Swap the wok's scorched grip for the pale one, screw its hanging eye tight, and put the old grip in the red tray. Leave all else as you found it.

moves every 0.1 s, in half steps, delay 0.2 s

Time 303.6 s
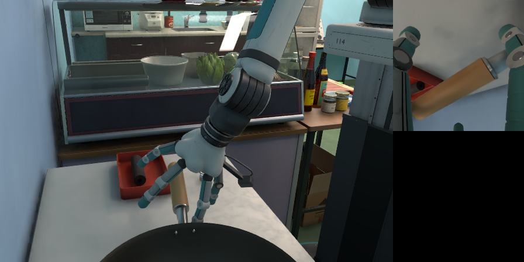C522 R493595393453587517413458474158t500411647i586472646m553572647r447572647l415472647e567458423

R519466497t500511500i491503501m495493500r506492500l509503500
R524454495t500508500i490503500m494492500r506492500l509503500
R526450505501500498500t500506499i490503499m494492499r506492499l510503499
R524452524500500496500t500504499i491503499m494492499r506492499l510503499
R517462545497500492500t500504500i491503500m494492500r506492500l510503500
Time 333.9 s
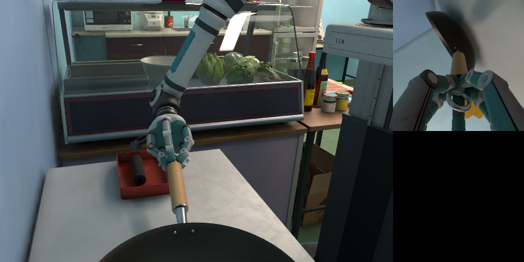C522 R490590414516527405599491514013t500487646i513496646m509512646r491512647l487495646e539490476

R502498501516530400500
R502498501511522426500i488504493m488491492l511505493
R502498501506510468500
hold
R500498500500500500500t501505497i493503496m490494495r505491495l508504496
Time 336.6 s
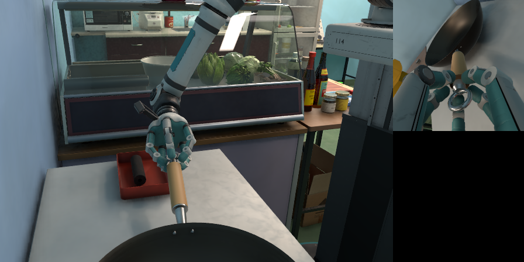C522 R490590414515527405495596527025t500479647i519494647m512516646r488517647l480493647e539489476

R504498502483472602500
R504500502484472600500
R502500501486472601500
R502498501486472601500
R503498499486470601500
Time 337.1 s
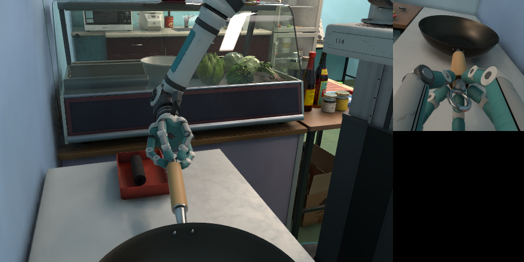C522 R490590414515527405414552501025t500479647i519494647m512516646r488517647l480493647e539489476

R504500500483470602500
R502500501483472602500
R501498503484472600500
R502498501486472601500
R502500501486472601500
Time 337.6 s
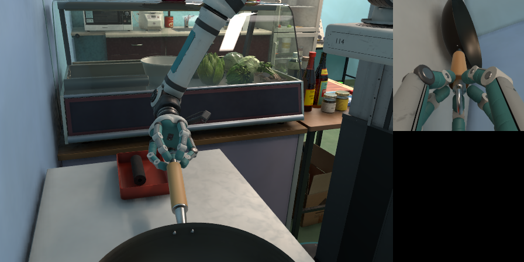C522 R490590414515527405412460475025t500479647i519494647m512516646r488517647l480493647e539489476

R500498500486470601500
R500498500485470603500
R500498500483472602500
R502498501484472600500
R502498501487476588500
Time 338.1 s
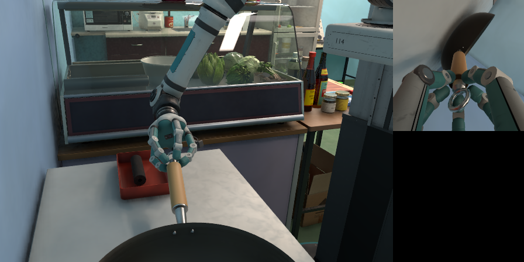C522 R490591414515527405490405472025t500479647i519494647m512516646r488517647l480493647e539490476

R502498501492486551500
hold
hold
Rt500501500i499500500r501499500l501501500
Rt500504500i496501500m498498501r503496500l505502500
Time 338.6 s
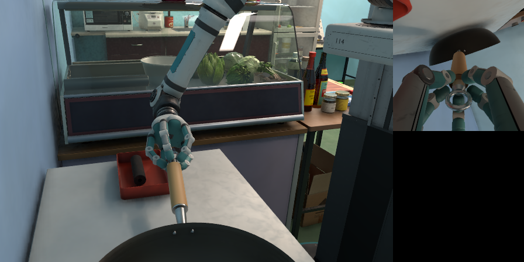C522 R490591414515527405532408479025t500479647i519494647m512516646r488517647l480493647e539490476

R502498501501500498500t500505500i495501500m497497501r504495500l506502500
R502498501502500496500t500505500i495501500m497496500r504495499l506502499
R503498499501502494500t500505500i494502500m496495499r501499499l506502499
R503498499502504486500t500505500i494502500m498497500l501501500
R503498499507514455500t500501499i497501498m498498498r502496498l503501498
R503498499512524420500t500504497i493503495m495493495r506491495l509502495
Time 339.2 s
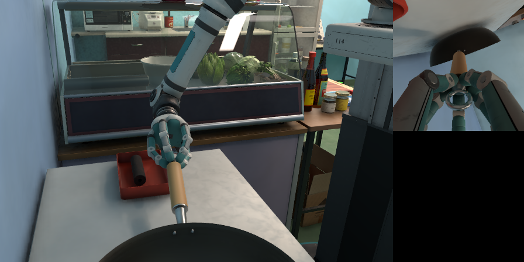C522 R490591415515527405526406478016t500486647i514495648m510513648r490515647l485495648e539490476

R503498499514528404500t500508495i488505492m491490492r509487493l515503492
R504498500516528400500i489506493r507489494l514503493
R504498502516528400500i487507492m490490493r508488493l514503492
R504498502514528399500t500509495i486508491m489489492r508487492l516503491
R504496502513528401500
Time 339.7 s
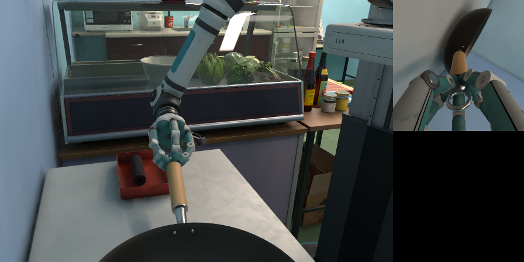C522 R490590414515527405442425469013t500487646i513494647m510512647r491513647l486496647e539489476

R502496501515528402500
R502496501516528400500t500508495i487508491l515503491
R502496501514528399500
R502496501514528399500
R502496501516528400500
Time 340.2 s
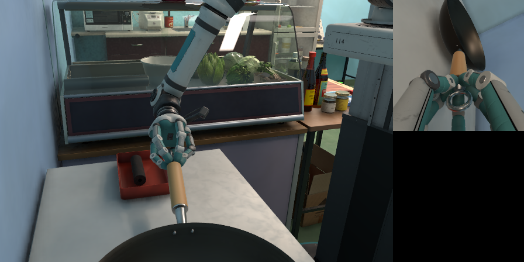C522 R490590414515527405401508486013t500487646i513495647m509512647r491512647l486496647e539489476

R502496501516530400500
R502498501516530400500
R500498500514528399500
R500498500514528399500
R500498500515530402500i487509492m489490492r509488492l515502492
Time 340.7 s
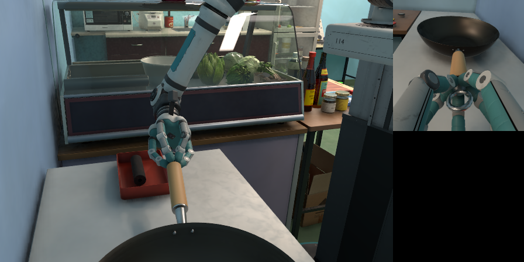C522 R490590414516527405449584516013t500487646i513495647m509512647r491512647l486496647e539489476

R500498500515530402500
R502498501514528399500
R502498501514528399500
R502498501516528400500
R500498500516528400500
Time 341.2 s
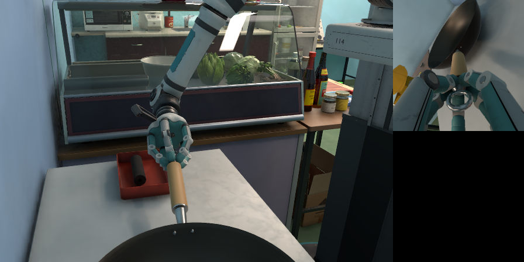C522 R490590414516527405542585531013t500487646i513495647m509512647r491512647l487495647e539489476

R500498500516530400500
R502498501516530400500
R502500501515528402500
R502500501515528402500t500508496i487509491r510489492l515503491
R502500501516530400500
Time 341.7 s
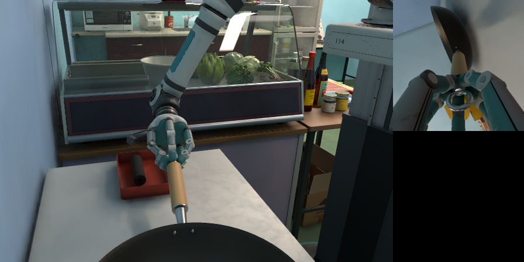C522 R490590414516527405598510519013t500487646i513495647m509512647r491512647l487495647e539490476

R502500501516530400500
R502498501516528400500
R502498501511520426500
R502498501505510465500
hold
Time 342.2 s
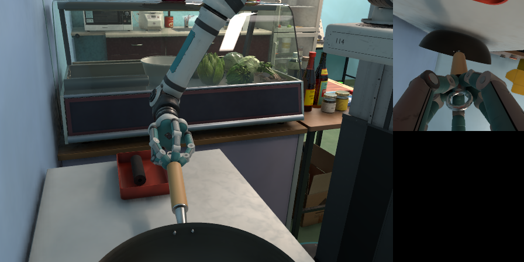C522 R490591414516527405572431492013t500487646i513495647m509512647r491513647l487495647e539490476

hold
hold
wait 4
R501496503501500503500t500505497i490506494m492493494r507492495l511502494
R501496503500500504500t500501499i497502498m498498498r502498498l503501498
R502496501499498508500t500499500i501500500m500501500r500501500l499500500
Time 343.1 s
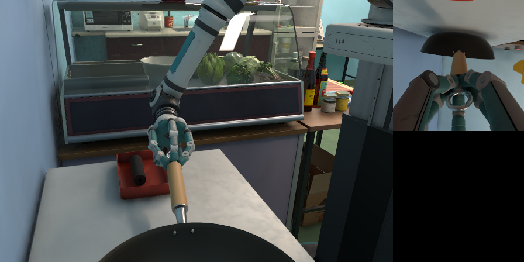C522 R490590414515527405569429491013t500487646i513495647m509512647r491513647l487495647e539490476

R502498501497494516500
R502498501493488545500m500501500r500501500
R502496501489480574500t500499500i500500499r500501500l499500500
R502496501486474590500t500497500i503499500m502502500r499503500l497499500
R502496501486472596500t500495499i505498499m503503499r498504499l495499499
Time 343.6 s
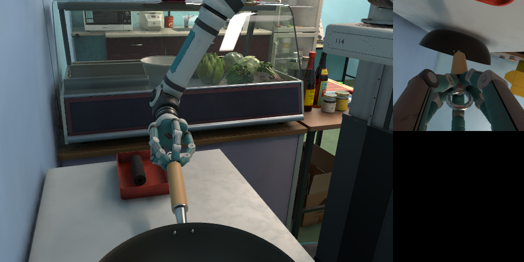C522 R490590414515527405589455501018t500485647i515495647m510515647r489514647l485495647e539489476

R502498501485472598500t500496500i505498499m503503499r498502499l496499500
R502498501485472598500i503499500m501501500r499501500
R503498499484472600500i501500500
R503496499484472600500
R504496502485472598500
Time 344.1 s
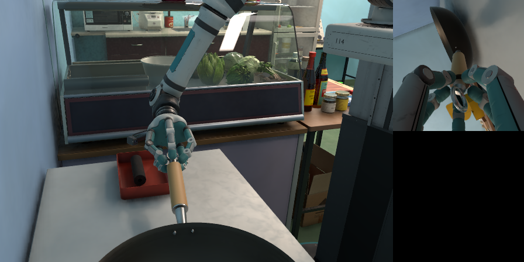C522 R490590414515527405586544526026t500480647i520493647m513517647r488517647l481494647e539489476

R504496502485472598500
R504498502485472598500i499500500
R504498500485472598500
R504498500484472600500
R503498499484472600500
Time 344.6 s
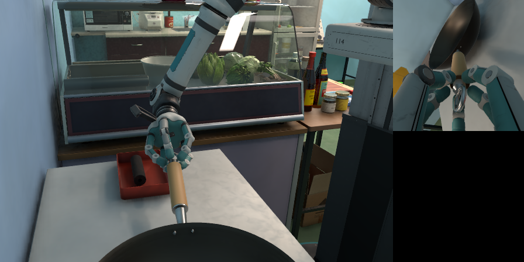C522 R490590414515527405508596528025t500480647i520493646m512517647r488517647l481494647e539489476

R502500501485472598500
R504500502487472599500
R504498502487472599500
R502498501485472598500
R502500501484472600500
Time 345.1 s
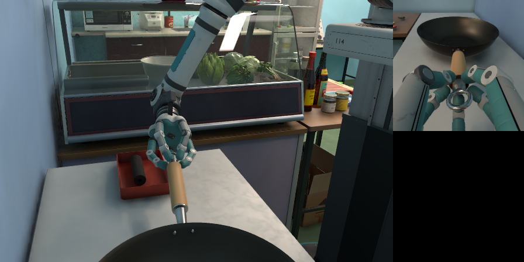C522 R490590414515527405423564506025t500480647i519493646m512517647r488517647l481494647e539488476

R504500502484472600500
R504498502485472598500
R502498501485472598500
R500500500487472599500
R502500501487472599500
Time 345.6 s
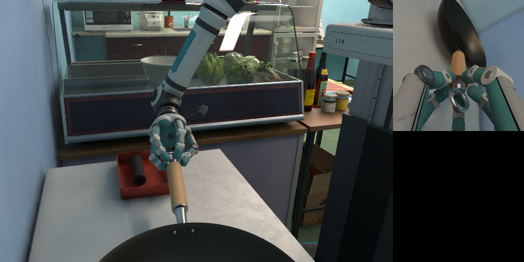C522 R490590414515527405405476478025t500480647i519493646m512517647r488517647l481494647e539489476

R502498501485470598500
R502498501484472600500
R500498500484472600500
R500498500487474593500
R502498501492484558500
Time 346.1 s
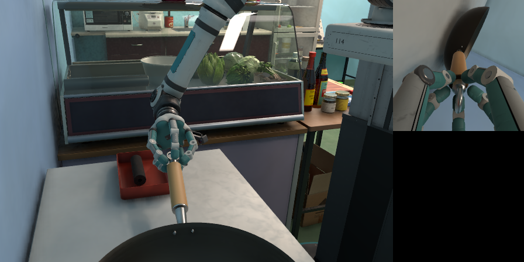C522 R490590414515527405471409470025t500480647i519493646m512517647r488517647l481494647e539490476

R502498501497494521500
hold
hold
Rt500502500i499501500m499498500r501498500l502501500
Rt500505500i496502500m497496500r503495500l505502500
R503496499499502497500t500505500i496502500m497495500
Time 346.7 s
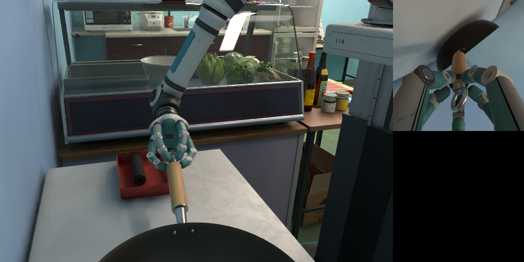C522 R490591414515527405497404472025t500480647i519493646m512517647r488517647l481494647e539490476

R503496499500502496500t500505500i495501500m497495500r504495500l506502500
R502498501501502494500t500505500i495501500m496495499r504495499l506502499
R502498501503504488500t500501500i499500500m498498499r502498499l502500499
R504498500508512453500t500506496i492503495m494492494r506492494l509503494
R504498500512522418500t500511493i485505490m489486490r510486490l516505490
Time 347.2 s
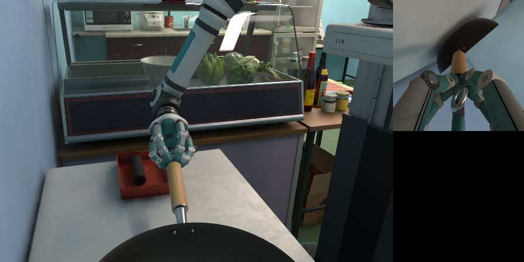C522 R490590415515527405491405471015t500485648i515495648m510513648r491513648l485496648e539489476

R504498500515528402500i487505492m490488491r508487491l515504491
R502498501515530397500t500511494i486506491m488488490r509486490l517504490
R502498501515530397500t500512493i484506490m487487489r509484489l518504489
R502496501515528397500t500513492i482507489m486485488r510483488l520504488
R502496501516528400500
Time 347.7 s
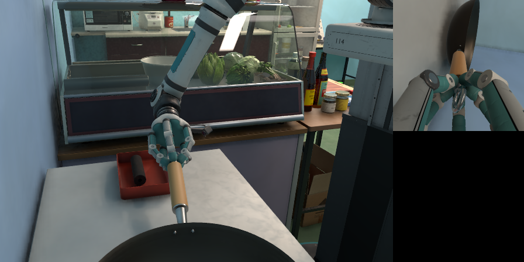C522 R490590414515527405416452473012t500486646i514495646m510511647r492512647l486496647e539489476

R502496501515528402500m486486488
R502496501515528402500
R502496501515528402500
R502496501514528404500
R502494501514528404500
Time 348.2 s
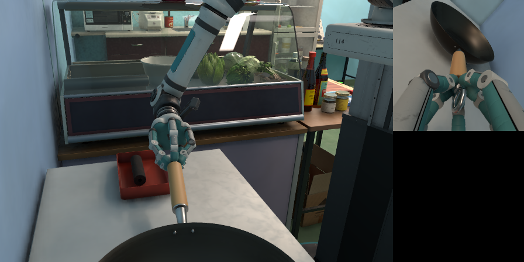C522 R490590414516527405410543497012t500486646i514496646m509511647r492512647l486496647e539489476

R500494500515528402500
R500496500515528402500
R501498503514530404500
R501496503514530404500
R500496500515528402500m485486487
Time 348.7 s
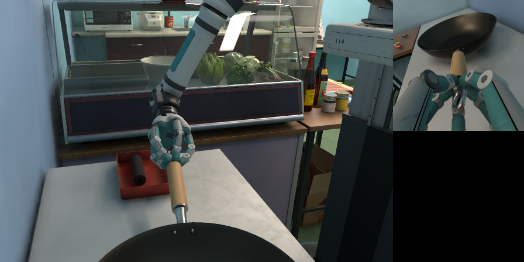C522 R490590414515527405480595524012t500487646i514496646m509511647r492512647l486496647e539489476

R500496500515528402500
R501498503514528404500
R501496503514528404500i482506488m484486487r509482487
R501498503512524418500
R501498503507514455500i483508488m481488487r507480487l519502488
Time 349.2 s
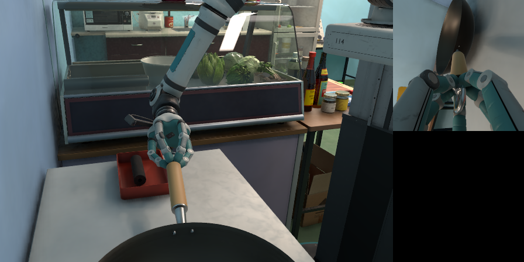C522 R490590414516527405568567530012t500487646i513494646m512510647r494513646l487497646e539489476

R502498501502504486500
Ri484510488m480489487r505480488l519500488
hold
R502498501501504487500
R502498501506512461500i484511489m479490487r505479488l519499489
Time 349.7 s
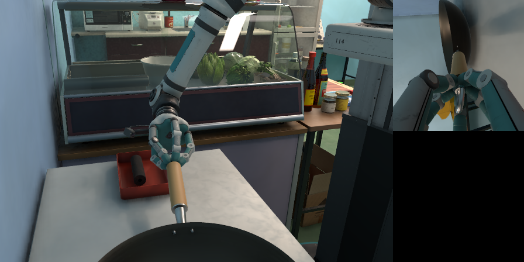C522 R490590414516527405581551528013t500486646i513494646m512510647r494513646l487497646e539489476

R502498501508516449500
R502498501506510468500
Rt501513493i485513489m478490487r503478488l520498489
Rt501514492m477490487l520497489
hold
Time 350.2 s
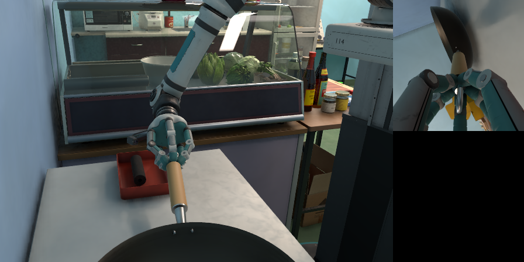C522 R490590414515527405594527523013t500486646i513493646m512510647r494513646l487497646e539489476

R502496501501504487500
R502496501505512459500t501514492i486515489m477490487r502477488l520496489
R502498501508514449500t501514492r501477488
R502498501506508468500t501514492m480489487l520494489
Rt501514492i487518489m480490487
Rt501514492i488519489l521492489
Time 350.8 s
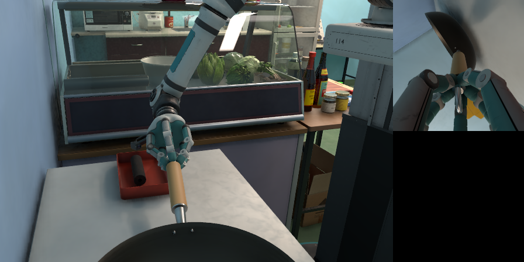C522 R490590414515527405599502517012t500486646i512492646m509511647r495513646l487498646e539489476

Rt501514492
Rt501509495i490509493m487493493r503487493l512499494
R500496500499500502500t500501499i499502499m498499499r500497499l502499499
R502496501499500506500t500499500i501500500m500501500r499500500l500499500
R502498501498498510500r498500500l500499500
R502498501497496512500t500500499i501501500m499501500r498500500l499499500
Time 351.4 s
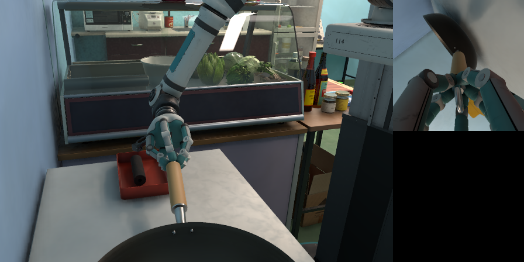C522 R490590414515527405599503517015t500484647i513490646m511511647r496515646l486499646e539489476

R503498499498496514500t500499500r498500500l499499500
R503498499497496516500t500496499i504500499m501503499r496502499l496498499
R502498501496496518500t500492500i509500500m504508499r492506500l492495500
R502498501498494519500t500490500i513500500m506511499r491507500l490494500
R502498501498494519500t500489501i513499501m507511500r491508501l489494501
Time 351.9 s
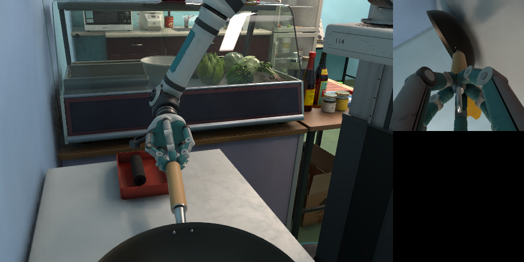C522 R490590414515527405596518520023t500480646i517490646m512515646r492517646l482497646e539490476

R501496507498496514500t500490501i512498501m506509501r492508501l489495501
R499492526501500507500t500489500i511497501m506509501r492509501l489496501
R496484544503502503500i507498500l492497500
R492478562505502502500m503504500
R491468568505502502500t500499500
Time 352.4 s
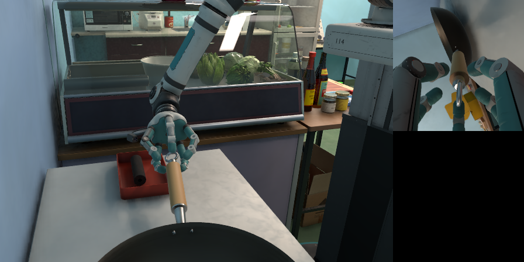C522 R489589419514528405593528522056t500463647i535488647m521529647r479529647l466489647e539487479

R491450559505504502500
R496442544506504501500
R498446530
R500460520502500501500
R500480509
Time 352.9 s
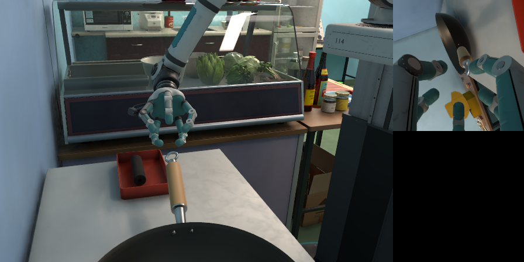C522 R486577433511533406594528521060t500462647i536488647m522531647r478531647l464488647e541475486

hold
R503498499
hold
hold
hold
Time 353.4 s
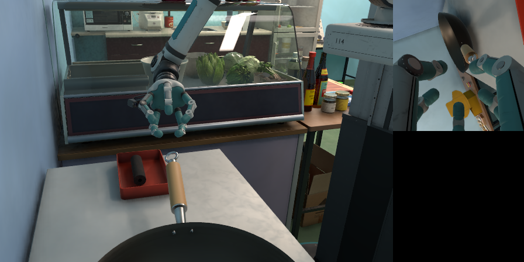C522 R486575434511534406594528521060t500462647i536488647m522531647r478531647l464488647e541473487

hold
hold
hold
hold
R502498501
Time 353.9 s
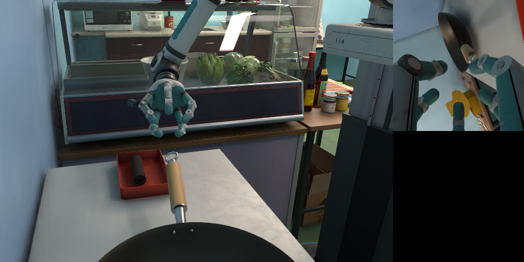C522 R486575434511534406594528521060t500462647i536488647m522531647r478531647l464488647e541473487

done
